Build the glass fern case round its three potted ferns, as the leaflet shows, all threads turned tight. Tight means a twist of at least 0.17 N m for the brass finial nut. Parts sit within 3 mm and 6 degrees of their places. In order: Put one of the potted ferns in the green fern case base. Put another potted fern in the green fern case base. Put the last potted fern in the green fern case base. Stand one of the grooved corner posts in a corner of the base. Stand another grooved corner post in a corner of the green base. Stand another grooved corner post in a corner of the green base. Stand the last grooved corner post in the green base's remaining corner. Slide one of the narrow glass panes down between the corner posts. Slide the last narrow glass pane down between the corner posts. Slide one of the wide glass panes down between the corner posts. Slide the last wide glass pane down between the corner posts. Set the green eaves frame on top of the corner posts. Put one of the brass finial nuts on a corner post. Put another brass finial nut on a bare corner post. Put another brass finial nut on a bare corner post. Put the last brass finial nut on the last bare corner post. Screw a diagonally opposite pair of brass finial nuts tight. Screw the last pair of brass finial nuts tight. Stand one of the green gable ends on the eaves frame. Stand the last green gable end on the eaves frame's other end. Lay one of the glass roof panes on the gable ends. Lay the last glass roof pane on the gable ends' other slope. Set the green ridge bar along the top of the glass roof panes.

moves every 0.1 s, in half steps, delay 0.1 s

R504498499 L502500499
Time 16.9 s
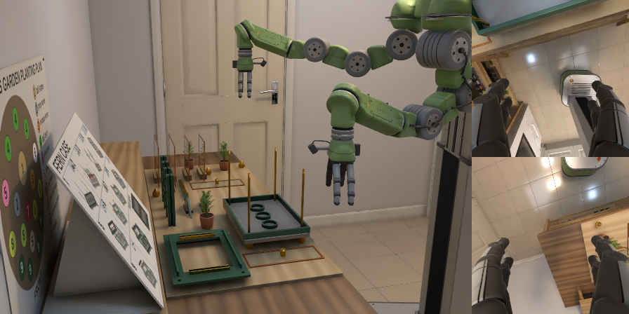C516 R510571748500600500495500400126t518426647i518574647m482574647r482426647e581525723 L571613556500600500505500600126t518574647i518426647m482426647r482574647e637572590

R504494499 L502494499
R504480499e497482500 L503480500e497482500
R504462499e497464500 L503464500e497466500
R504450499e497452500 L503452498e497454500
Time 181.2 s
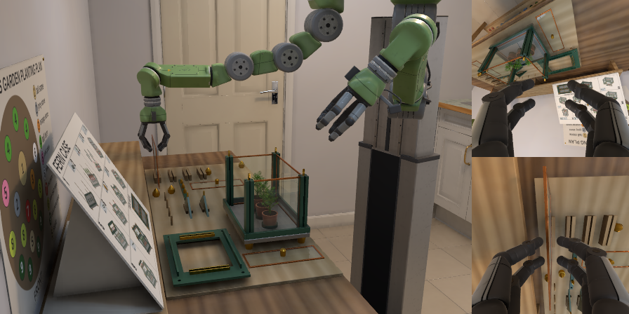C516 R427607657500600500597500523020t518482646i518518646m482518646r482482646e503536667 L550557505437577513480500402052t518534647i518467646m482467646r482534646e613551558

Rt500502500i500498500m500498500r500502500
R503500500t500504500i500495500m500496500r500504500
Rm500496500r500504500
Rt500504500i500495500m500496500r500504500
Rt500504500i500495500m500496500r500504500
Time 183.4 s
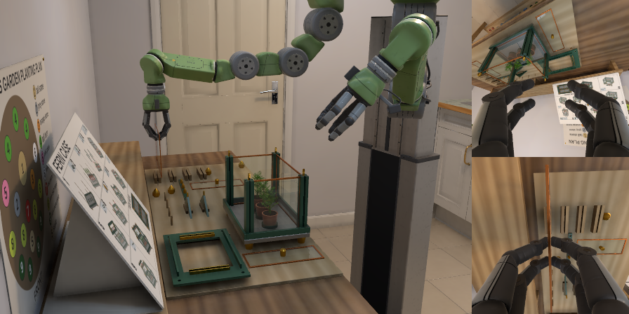C516 R433593647499600499597501523000t518494645i518506646m482506645r482494646e511536661 L550557505437577513480500402052t518534647i518467646m482467646r482534646e613550558

R562464412 L503498500
R562464412500502497500
R561464413
R561464413
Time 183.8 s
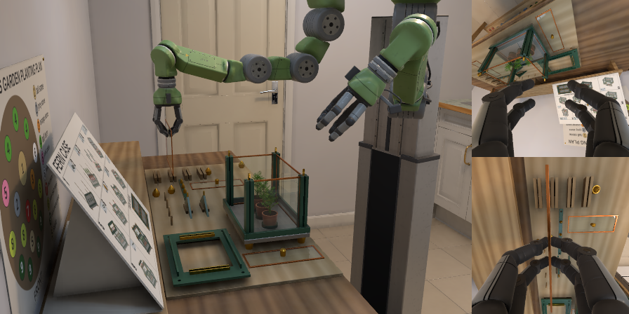C516 R446586627499600500597501522000t518494645i518506646m482506645r482494646e519537653 L550557505437577513480500402052t518534647i518467646m482467646r482534646e613550558

R561464413
R562464412
R561464413
R561464413
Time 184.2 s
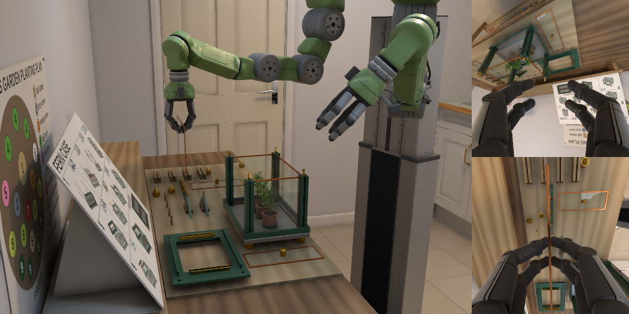C516 R459578608500600500597500522000t518494645i518506646m482506645r482494646e525535644 L550557505437577513480500402052t518534647i518467646m482467646r482534646e613550558

R559462414
R560464416
R560464416
R560462416
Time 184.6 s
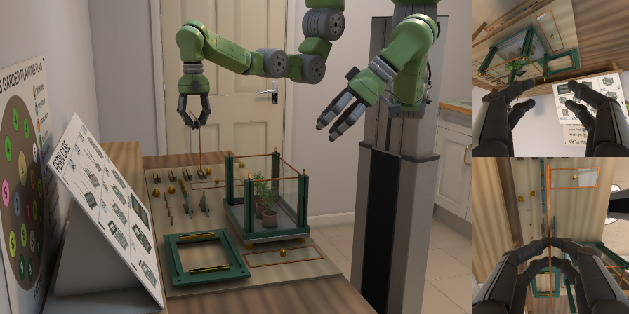C516 R470572591500600500597500522000t518494645i518506646m482506645r482494646e528531637 L550557505437577513480500402052t518534647i518467646m482467646r482534646e613550558

R560462416
R560464416
R559464417
R557464418
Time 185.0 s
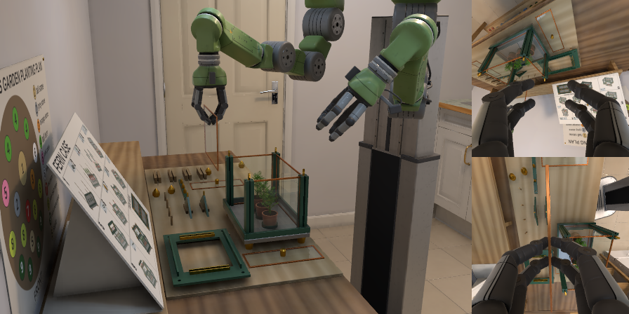C516 R485564569500600501597500522000t518494645i518506646m482506645r482494646e533523623 L550557505437577513480500402052t518534647i518467646m482467646r482534646e613550558

R557464421
R552466429e517462451
R545472439
R536488455
